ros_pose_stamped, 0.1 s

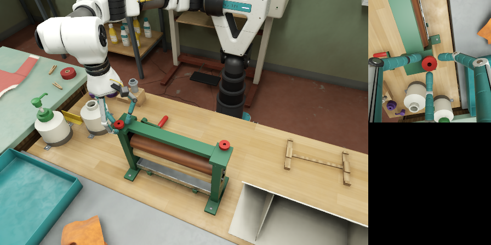R 693 -151 265, 0 0 -100, 76 -65 0, 38, tips 0 -25 200, 22 13 199, -22 12 199. Base. Camera 1041 282 830, -58 -33 -75, -45 89 -5
pose: {position: {x: 0.6931, y: -0.1509, z: 0.2650}, orientation: {x: 0.907, y: 0.421, z: 0.001, w: 0.002}}
gripper: {position: 0.0379}
thumb: {thumb_x: 0.0000, thumb_y: -0.0251, thumb_z: 0.1997}
index: {index_x: 0.0223, index_y: 0.0127, index_z: 0.1995}
middle: {middle_x: -0.0221, middle_y: 0.0123, middle_z: 0.1993}
base: {forward: 0.0000, left: 0.0000, turn_left: 0.000}

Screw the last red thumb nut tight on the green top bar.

pose: {position: {x: 0.6928, y: -0.1500, z: 0.2636}, orientation: {x: 0.753, y: 0.658, z: 0.001, w: 0.000}}
gripper: {position: 0.0279}
thumb: {thumb_x: 0.0000, thumb_y: -0.0194, thumb_z: 0.1997}
index: {index_x: 0.0183, index_y: 0.0107, index_z: 0.1995}
middle: {middle_x: -0.0182, middle_y: 0.0104, middle_z: 0.1993}
base: {forward: 0.0000, left: -0.0001, turn_left: 0.000}
